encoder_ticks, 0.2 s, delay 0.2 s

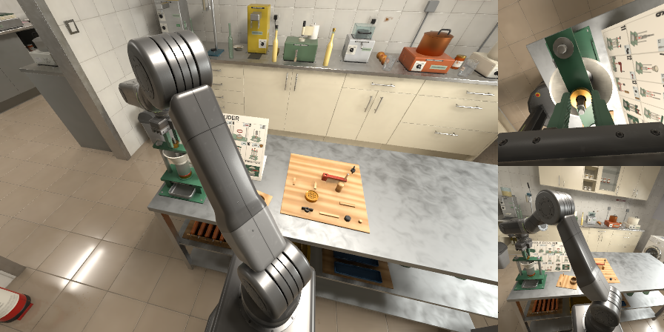R joints -55 44 62 0 74 -20, 456 452 267, 0 0 -100, 97 -25 0, 29. Torso joints 538. Base. Head 13 45. Camera -90 20 762, 69 16 -71, 23 -97 0
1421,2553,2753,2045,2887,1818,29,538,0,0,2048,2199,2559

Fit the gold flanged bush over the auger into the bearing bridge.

1426,2554,2755,2047,2883,1813,0,537,0,0,2048,2199,2559
